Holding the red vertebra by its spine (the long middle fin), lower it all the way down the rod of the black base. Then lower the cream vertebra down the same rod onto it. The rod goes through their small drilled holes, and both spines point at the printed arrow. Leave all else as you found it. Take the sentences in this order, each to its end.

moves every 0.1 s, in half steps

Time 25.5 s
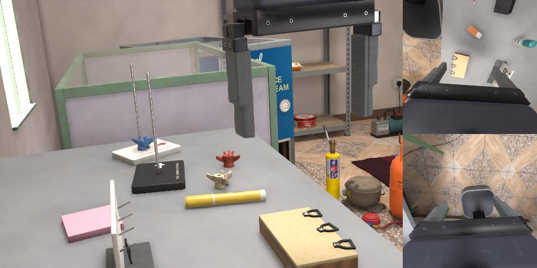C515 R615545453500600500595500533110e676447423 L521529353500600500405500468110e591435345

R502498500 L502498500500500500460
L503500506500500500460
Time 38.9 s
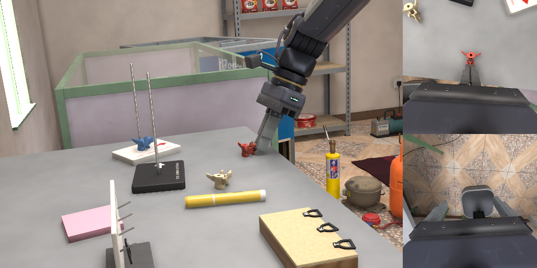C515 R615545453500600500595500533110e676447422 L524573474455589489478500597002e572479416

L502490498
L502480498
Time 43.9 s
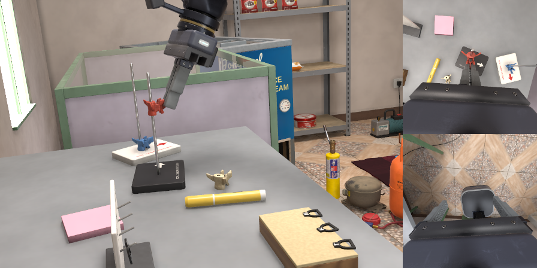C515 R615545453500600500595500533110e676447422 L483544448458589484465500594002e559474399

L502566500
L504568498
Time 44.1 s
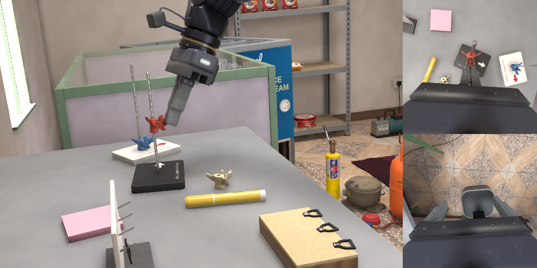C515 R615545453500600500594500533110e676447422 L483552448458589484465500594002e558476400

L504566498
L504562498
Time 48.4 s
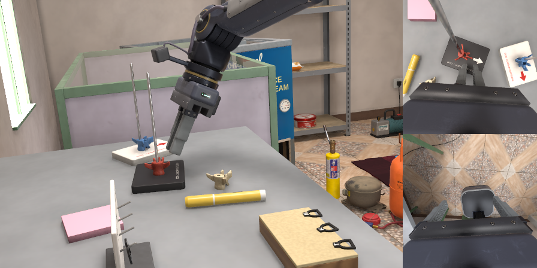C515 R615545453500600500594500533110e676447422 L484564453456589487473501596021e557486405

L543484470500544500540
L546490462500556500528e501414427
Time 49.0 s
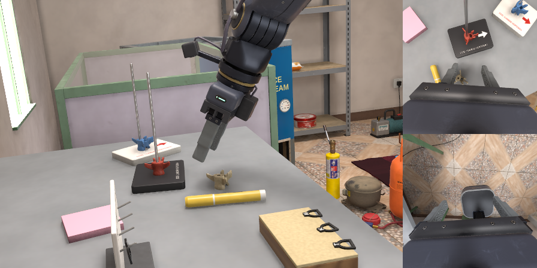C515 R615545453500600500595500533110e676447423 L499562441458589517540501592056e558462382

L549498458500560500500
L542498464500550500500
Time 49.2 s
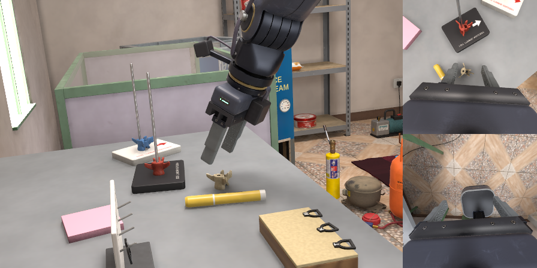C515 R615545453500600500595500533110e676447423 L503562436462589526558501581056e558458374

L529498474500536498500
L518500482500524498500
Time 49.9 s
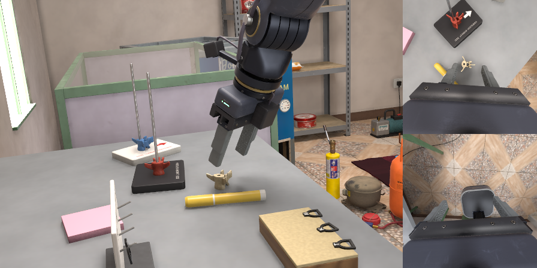C515 R615545453500600500594500533110e676447423 L507562434468589531570501571056e557457366

L500506500
L498516500502500500500
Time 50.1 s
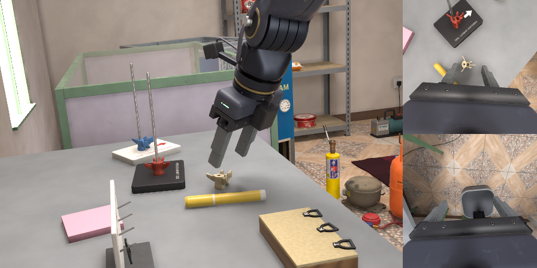C515 R615545453500600500594500533110e676447423 L506563434468589531570500571056e556457366

L496528502
L494534501
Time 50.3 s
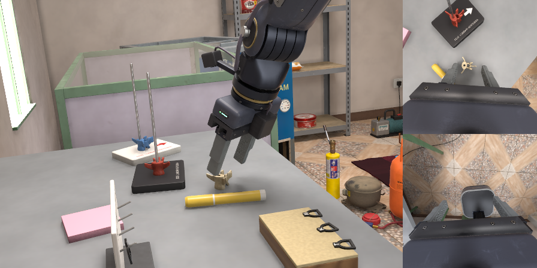C515 R615545453500600500595500533110e676447423 L506567434468589532570500571056e555459367

L496532502
L496526502
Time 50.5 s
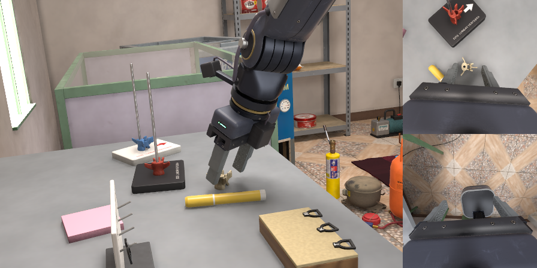C515 R615545453500600500595500533110e676447423 L505570434468589532570500571056e553461369

L498518502
L500508502
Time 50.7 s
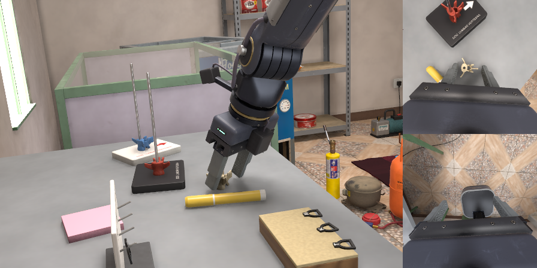C515 R615545453500600500595500533110e676447423 L504572435468589532570500571056e552463370

L502502500
hold
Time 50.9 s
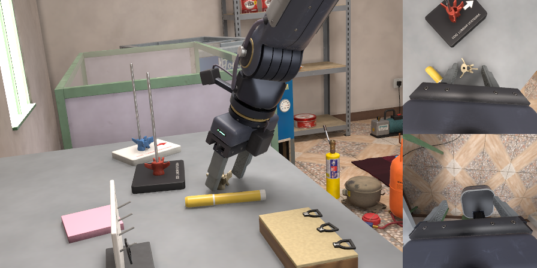C515 R615545453500600500595500533110e676447423 L504573435468589532570500571056e552463370

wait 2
L502498498500500502472
hold
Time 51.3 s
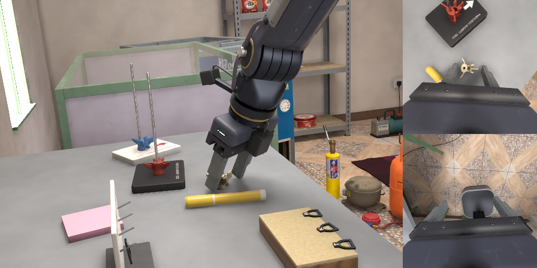C515 R615545453500600500595500533110e676447423 L504573435467589532570500571056e553463371

L504498499
hold
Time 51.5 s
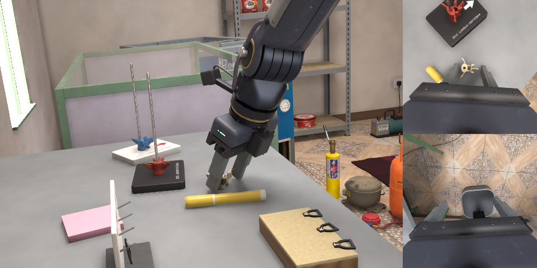C515 R615545453500600500595500533110e676447423 L504573435467589532570500571045e553463371

hold
hold
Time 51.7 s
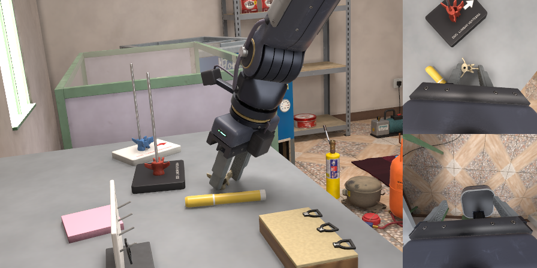C515 R615545453500600500595500533110e676447423 L505573435467589532570500571038e553463371

L502494500
L502486500
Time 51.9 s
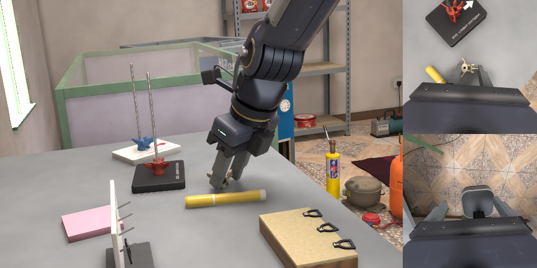C515 R615545453500600500595500533110e676447423 L505572435467589532570500571038e553463371

L502474500
L500462500500496500500
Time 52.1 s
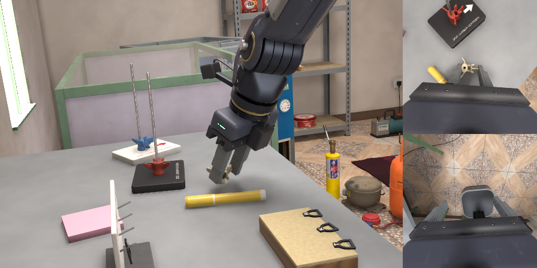C515 R615545453500600500594500533110e676447423 L505569435467589532570500572038e553462370

L496450501500490500500
L492442503500484500500
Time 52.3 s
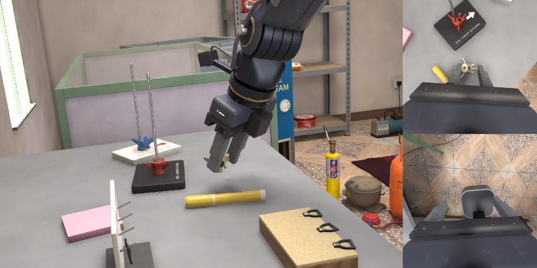C515 R615545453500600500594500533110e676447423 L504564435466589530566500575038e555459368

L489438507500476498500
L485438510498468498500
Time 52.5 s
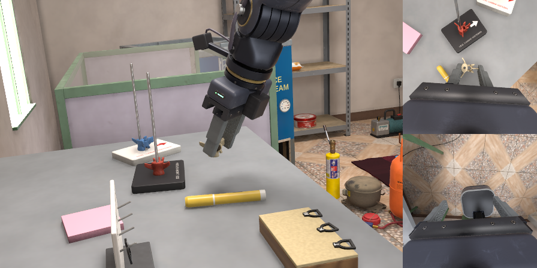C515 R615545453500600500595500533110e676447423 L502557436464589527559500581038e557457368

L483436512498464500500
L484430514500464500500
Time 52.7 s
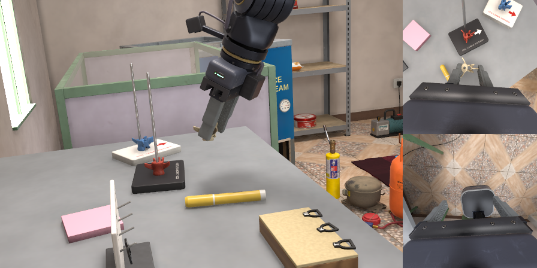C515 R615545453500600500595500533110e676447423 L501552437461590522550500587038e560455371

L482424514500464500500
L480414517500464500500
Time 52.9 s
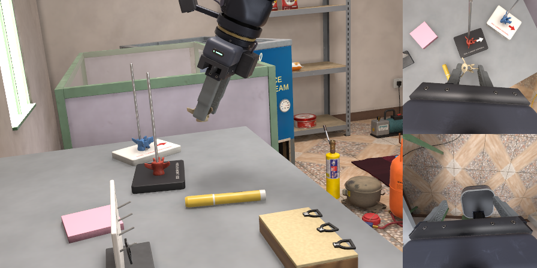C515 R615545453500600500595500533110e676447423 L498545439459590517538500592038e562454372

L474412519500466500500
L465414523500466502500
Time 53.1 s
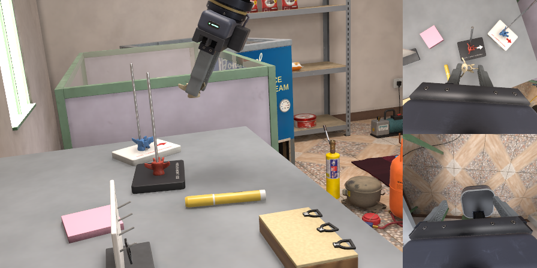C515 R615545453500600500594500533110e676447423 L494533442457590510523500597038e563453374

L457428524500468502500
L450444522500472502500
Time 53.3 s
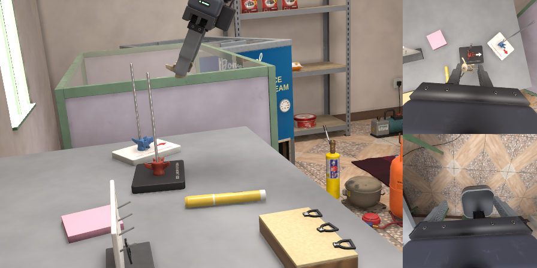C515 R615545453500600500595500533110e676447423 L489525444456590505511500599038e562455379

L454466516500478502500
L465482510501484504500
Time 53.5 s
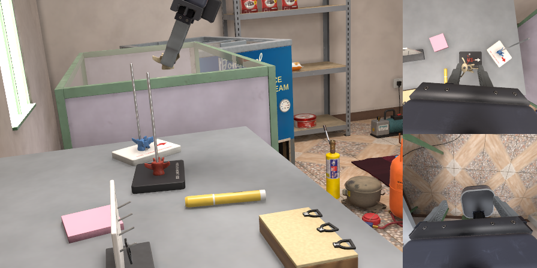C515 R615545453500600500595500533110e676447423 L484523446455589502503500600038e561459384

L480492504
L494496501500498502500
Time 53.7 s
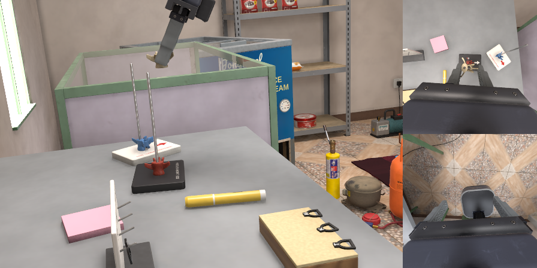C515 R615545453500600500594500533110e676447422 L482523447454589501501500600038e560462386

hold
hold
hold
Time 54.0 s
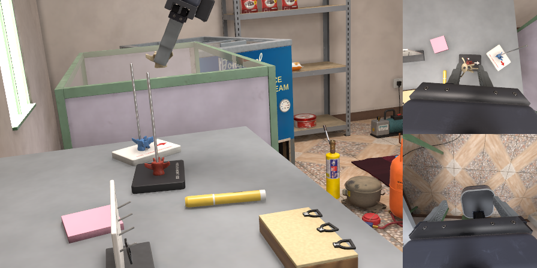C515 R615545453500600500595500533110e676447422 L482522447454589501501500600038e560462386

L492500503
L481500506
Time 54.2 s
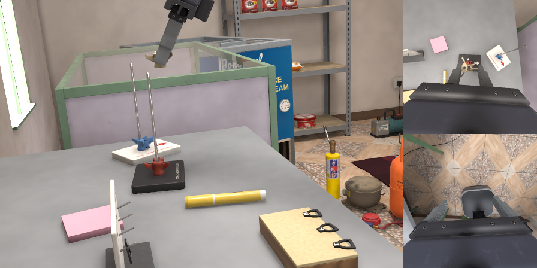C515 R615545453500600500595500533110e676447422 L481522447454589501501500600038e559463387

L477502507
L481502506
